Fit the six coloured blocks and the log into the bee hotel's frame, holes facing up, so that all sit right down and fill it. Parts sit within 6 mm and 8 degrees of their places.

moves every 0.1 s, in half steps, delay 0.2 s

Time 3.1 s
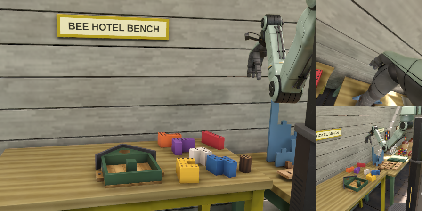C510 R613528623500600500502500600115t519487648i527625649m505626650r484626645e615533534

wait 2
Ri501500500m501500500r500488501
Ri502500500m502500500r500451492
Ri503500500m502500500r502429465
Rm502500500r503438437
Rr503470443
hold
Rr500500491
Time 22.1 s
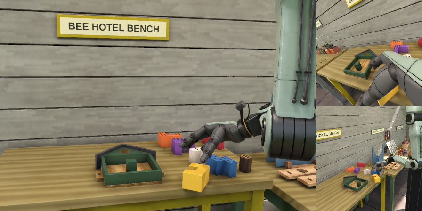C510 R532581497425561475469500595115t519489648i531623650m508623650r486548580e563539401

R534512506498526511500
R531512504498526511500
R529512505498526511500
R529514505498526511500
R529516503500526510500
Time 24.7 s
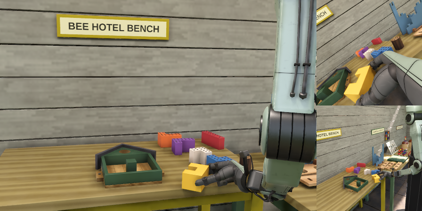C510 R541604504413534536539500592106t520493648i531617652m508619650r486548580e560536391

Rm500495500
Rm500495501
Rm500495500
Rt500507501i500497501m500497500r500500499
Rt501519502i500492502m500493499r500500497
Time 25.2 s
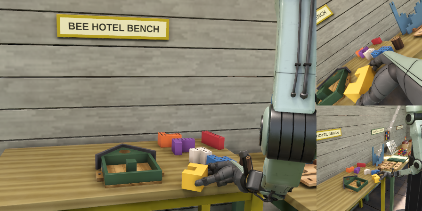C510 R541604504413534536539500592105t519494649i530623650m508612650r486548580e560536391

Ri500492502m500493500
Rt500503501i500501500m500497500r500500501
Rt500495499i500506498m500498500
R498500500500500502500t500494499i500506498m500499500
R496500501501498506500i500505498
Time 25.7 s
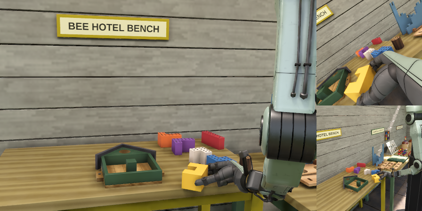C510 R541604504413534536539500592100t519497649i530619651m508614650r486548578e560536391

R496500501502496510500t500497500i500502499m500500501
R496500501504494509500t500499500i500500501
R496500501503496507500
R498500502501498506500i500498501
Ri500497501m500500499
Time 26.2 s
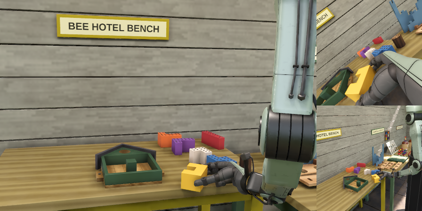C510 R540604504410528534536500593108t519491649i530624649m508614650r486548580e560537395

Rm500501499
Ri500497500m500502499
Rm500502500
Rt500503500i500500499m500498500
Rt500506500i500498500m500495500
R498500500i500495500
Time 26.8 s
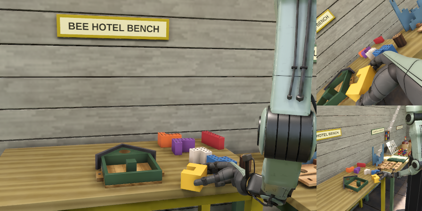C510 R539604505410526534535501594106t519492648i530619650m508615650r486548580e560537395

Rt500500501i500494500m500499500
Rt500499500i500495500
Ri500495500
Rt500499500i500495500
Rt500501500i500499500
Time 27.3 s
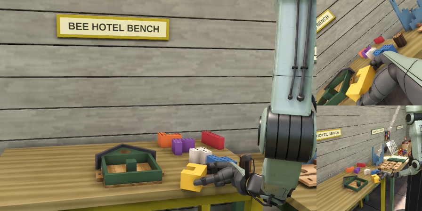C510 R539604505410526534535501594100t519494649i530613650m508613650r486548580e560537395

Rt500513502i500496501m500494500r500500498
Rt501527503i500491501m500489500r500500496
Rt501534502i499485501m500485499
R498498500500500498500t501531501i499484501m500484499r500500496
R491490508497500494500r500500497
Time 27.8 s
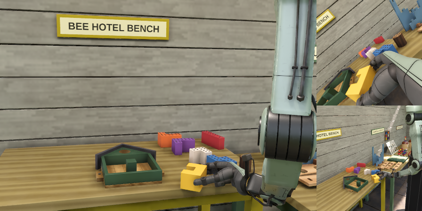C510 R539604505410526534535501594096t519496649i530612650m508612650r486548578e560537395

R482480514493500487500r500500497
R479476516492500477500t502529501r500501497
R479474518491500473500
R485476515491500475500r500501497
R490482510494502481500
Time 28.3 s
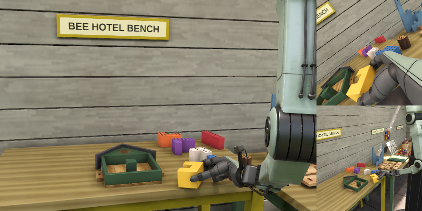C510 R535601508414540532535501594095t518498649i530612650m508612650r486549572e565535388

R491488508495502483500r500501497
R489488508495500485500
R489486508495500485500
R491490506493500485500t503529501r500502499
R491490508495500487500
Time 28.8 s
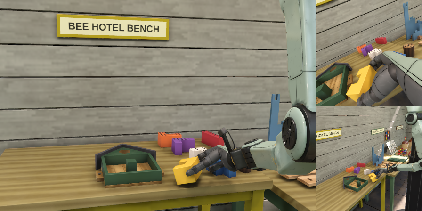C510 R532597510423557529536501593095t519498649i530612650m508612650r486550569e571534386

R491490508495500487500
R491490508493500485500
R489490508493500483500
R489492508495500483500
R489492508495500483500
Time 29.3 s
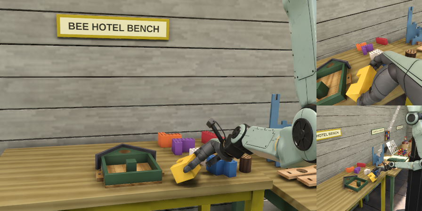C510 R530595512432569525536501593095t519498649i530612650m508612650r486552568e576535388

R487490509492500479500
R484488511488500472500
R483490516488502468500
R481490518487502466500
R479492516485500464500
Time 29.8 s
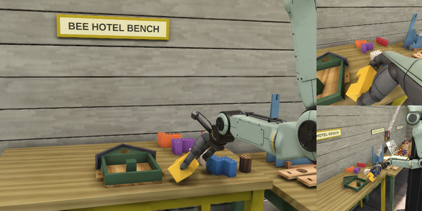C510 R527594515449584519536501593095t520498649i530612650m508612650r486552568e580537397

R478494514485500466500
R480498514485500466500
R480500514485500464500
R480502514485500466500
R480506512485498466500
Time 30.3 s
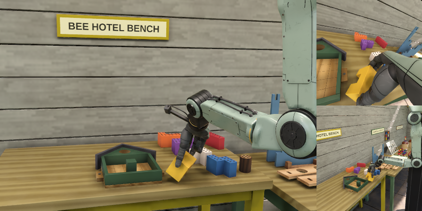C510 R523593519480598507538501592095t520498649i530612650m508612650r486552568e574541416

R480508512485498466500
R482508512485500466500
R483508509486502468500
R487506507487500476500t500529501
R493504503491500483500
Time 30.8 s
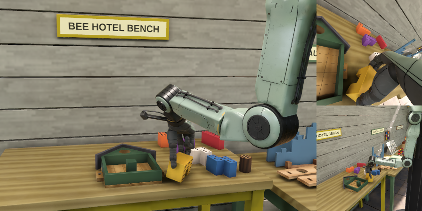C510 R519595521513599493539501592095t521497649i530612650m508612650r486552568e560540433

R498502500497500493500
hold
hold
hold
R500502500
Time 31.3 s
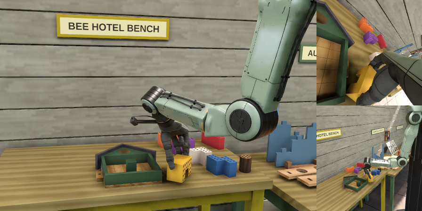C510 R518596522523596488539502592095t520497649i530612650m508612650r486552568e556539436

R500508500t499522501i500488500m500488499
Rt500507501i500496500m500496500
R500502500t500499500i500501500m500501500
hold
R500500498i500501500m500501500
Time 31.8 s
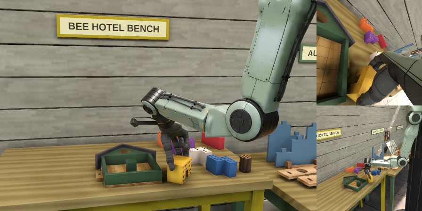C510 R518598522523597488539502592096t520496649i531612650m508612650r486552568e556539436

Rt500500501i500501500m500501500
Rt500499500i500503500m500503500
Rt500496499i500504501m500508500r500498503
Rt499495498i500506500r500497507
Rt499495499r500497508
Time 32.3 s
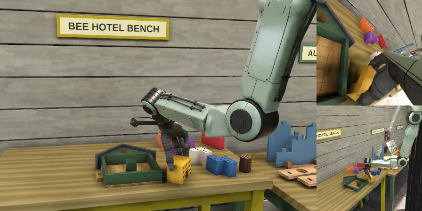C510 R518598522523597488539502592103t520494649i531616650m508615650r486552568e556539436

R500498500t499499500r500498508
R502486500503500507500
R506472499507500517500t500503501i500501500r500500503
R511470496511500524500r500500502
R515474493514500530500
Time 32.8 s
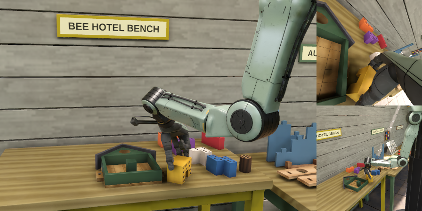C510 R518596522519598490539502592112t519490648i531620650m508621650r486548578e559540434

R517480493515500534500
R519486492515502534500
R519490492515502534500
R517492493515500534500
R519496492515500534500
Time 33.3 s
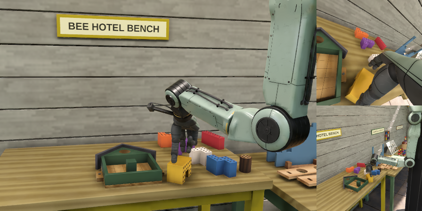C510 R521590521489599503539502592111t519491649i531621650m508621650r486548580e572541419

R521500492515500534500
R519502492515500534500
R517504491515502536500
R517506491517502535500
R517508493517500533500
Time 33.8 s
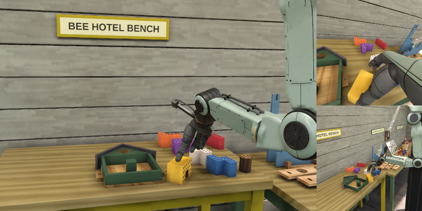C510 R525589519461591514538502592111t519491649i531621650m508621650r486548580e578539405

R515508495514500530500
R511508496511502526500
R509508496511502524500
R507506497508500521500
R506506497507500517500
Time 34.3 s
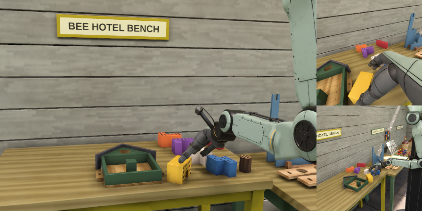C510 R528590518434570527538501592111t519491649i531621650m508621650r486548580e577536391

R506506497507500515500
R506506499507500515500
R504506499507500517500
R502506500505502515500
R502506500505502515500
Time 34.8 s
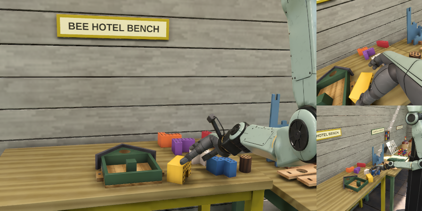C510 R529591517424557532538500592111t519491649i531621650m508621650r486548580e573536389

R504504497507500515500
R504504497507500515500
R502506500507500517500
R502506500508500519500
R504506499507500517500
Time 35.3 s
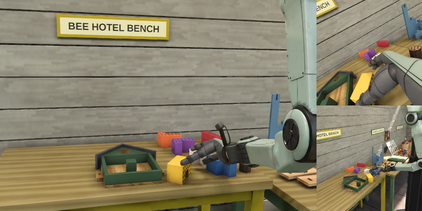C510 R530592517417543535539500592111t519491649i531621650m508621650r486548580e571536391

R502506500507500517500
R502504500507500517500
R502502500505500513500
R500502500
hold
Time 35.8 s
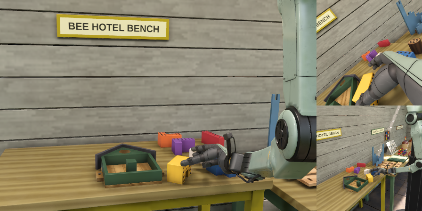C510 R530593517411526538539500592111t519491649i531621650m508621650r486548580e569537394

hold
R498502500
R494518501i500499500m500499500
R488536502
R484540503
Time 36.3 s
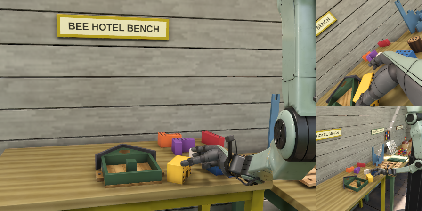C510 R530593517411525538539500592111t519491649i531621650m508621650r486548580e569538396

R487534505t500501500i500499500m500498500
R491522504t500504500i500495500m500495500
R492512502t500504500m500495500
Rt500504500i500496500m500495500
Rt500504500i500496500m500495500
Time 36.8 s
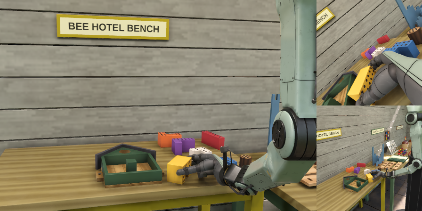C510 R526602518411524538539500592104t520494649i531617650m508618650r486548580e571539401

Rt500499500i500496500m500495500
Rt499500500i500501500m500499500
Rt500512502i500496501m500495500r500500498
Rt501526502i499490501m500491500r500500496
Rt501534501i499485501m500486499
Rt501531500m500485499r500500496
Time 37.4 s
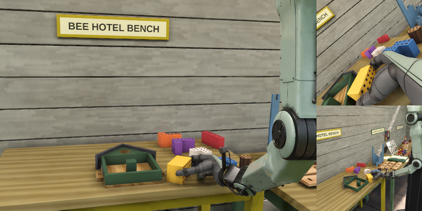C510 R526602518411525538539500592097t519497649i531613650m508613650r486548579e571539401

R500498502i499485501r500500497
R497486507499494496500m500484499r500500497
R496474511498488492500r500501497
R494470513498484490500
R494472513498482488500t503529500r500501497
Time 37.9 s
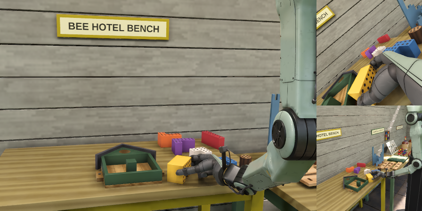C510 R526600519410527535536500593095t518499649i530613650m508613650r486548573e570539401

R495472515495480487500
R490472514495476485500r500501497
R487472515497474482500
R485470515498472480500
R483470516500470478500r500502499
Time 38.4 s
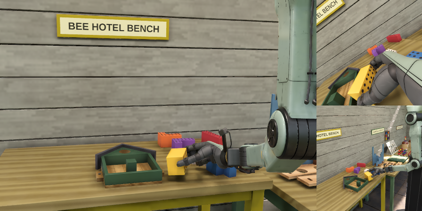C510 R523593522409540515517500599095t519499649i530613650m508613650r486550569e569540406

R480472514500470478500
R476472513500470480500
R474472511502470481500
R471474510504470481500
R471476508504470479500
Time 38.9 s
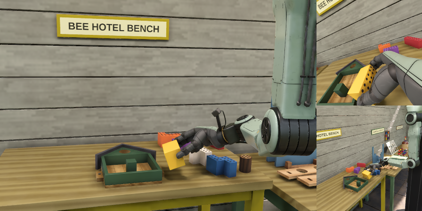C510 R518586525419558490488500599095t519499649i530613650m508613650r486552568e569541418

R469478506506470478500
R468478504507470482500
R468480502507470482500
R466482503509470482500
R465482501511470482500
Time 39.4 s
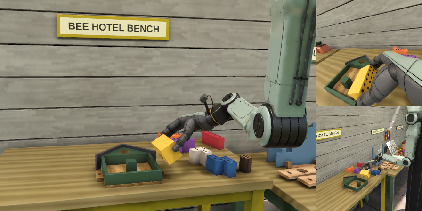C510 R510581526437573472460500592095t519499649i530613650m508613650r486552568e569541431

R465484499511470484500
R465486497513470483500
R466486494513472485500
R466486492514472487500
R466490492516470487500
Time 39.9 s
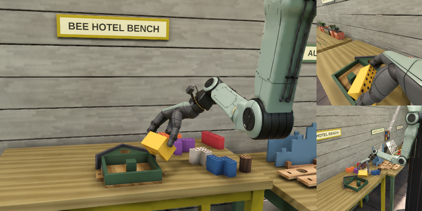C510 R501578525461586466435501576095t519499649i530613650m508613650r486552568e565539441

R466490490516470487500
R467492488516470487500
R469494488518470488500
R471496485518470490500
R471496485517472493500
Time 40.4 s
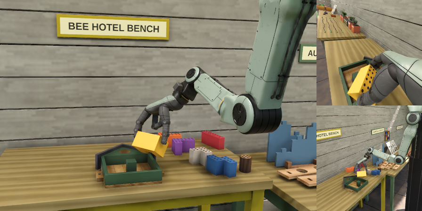C510 R492576523482594472416500555095t520499649i530613650m508613650r486552568e560537447

R473496485519472492500
R474498483519470492500
R476500480519470494500
R478502480520470496500
R482502479520470496500
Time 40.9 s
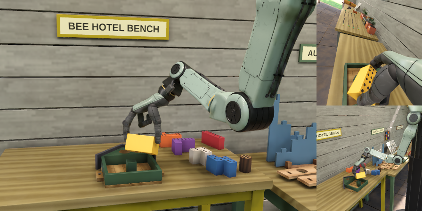C510 R485576519497599487404500528095t520499649i530613650m508613650r486552568e556537447

R484504479520472498500
R486506478520472500500
R488506478520470500500
R490506478521470502500
R493508477519472502500
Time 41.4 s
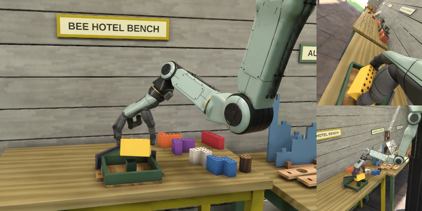C510 R481578514500600507400500500095t520499649i530613650m508613650r486552568e556538444

R496508480517474503500
R497508486515480503500
R500510490509488502500
R501512496
R500508500
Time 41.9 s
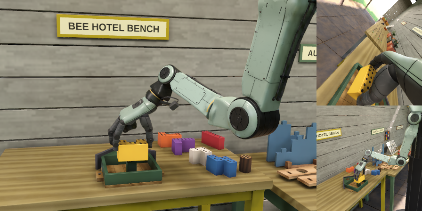C510 R479580510495597523403500477095t520499649i530613650m508613650r486552568e558539439

hold
hold
hold
R502500500502500500500t500529500i500485501m499485499
R502502502504500499500
R502504500
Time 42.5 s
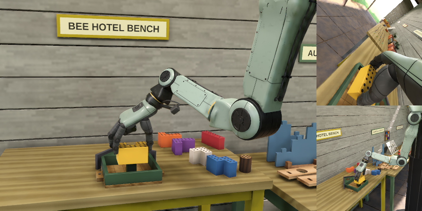C510 R479582510494597523403500476095t520499649i530613650m508613650r486552568e558539438

R502508500
R500510500
R500510500502500500500
R500510500
R500510500
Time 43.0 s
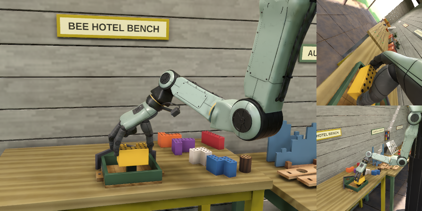C510 R479584510495597525403501476095t520499649i531613650m508613650r486552568e559539438

R500508502
R498508502
R498510502
R500510500
R502508500
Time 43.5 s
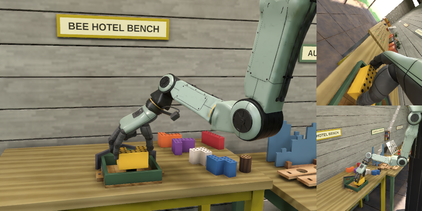C510 R479587510495597525403501476095t520499649i531613650m508613650r486552568e559539438

R502510500
R500510500
R500510500
R500510500
R500510500
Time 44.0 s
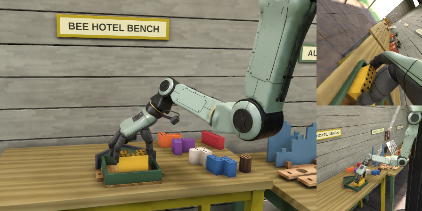C510 R479590510495597526403501476095t520499649i531613650m508613650r486552568e559539437

R500510500
R500510500
R500508498
R500508498t499529500
R502510498
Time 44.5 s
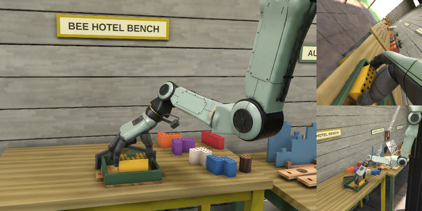C510 R479593510495597525403501476095t520499649i531613650m508613650r486552568e559539437

R502510498
R502510498
R500510498t500522501i499489501m500488500
R500508498t500507501i500496501m500496500
R500504498t500499500i500501500m500501500
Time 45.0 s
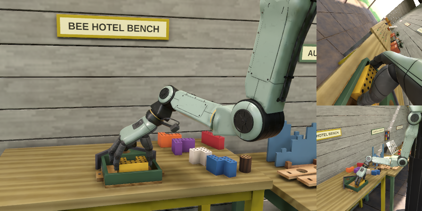C510 R479597510495597526403501476095t519499649i531613650m508613650r486552568e559539437

hold
R502500500i500501500m500501500
Rt500500501i500501500m500501500
Rt500498500i500503500m500503500
Rt500496500i500506500m500507500r500498503
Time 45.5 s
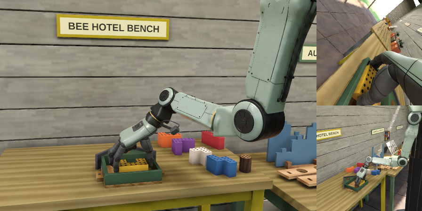C510 R479598510495597526403501476099t519497649i531615650m508615650r486552568e559539437

Rt500495499i500505500m500506500r500499506
R500496500t501500500i500498500m500497500r500497512
R500474500t501506500i500492500m500491500
R500450502t500510500i500489500m500488500
R507444515496508499500t500511500i500490500m500489500
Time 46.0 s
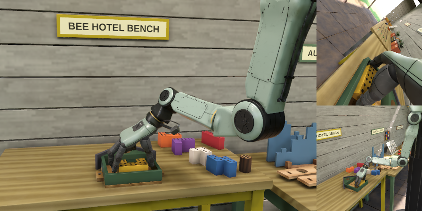C510 R479597510495597526403501476106t519493649i531618650m508619650r486549576e559539437

R514450532494518499500t500508500i500504500m500495500
R522470549492526500500t500503500m500496500
R527492558489532498500i500499500m500499500
R530500561489534498500t500508500i499489500m500495500r500500498
R532500561490536500500t500501500i500499500m500499500r500499500
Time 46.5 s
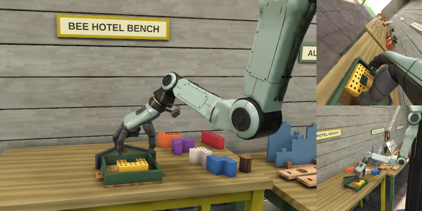C510 R483585518499598521400500491087t520505649i531616650m508607650r486549580e558538442

R531498563490536502500i500501500r500499500
R530500561490534502500i500500499m500502500r500500501
R532500561492534502500i500498499
R532500561492536502500i500498500
R532498561490536502500t500502500i500499500m500499500
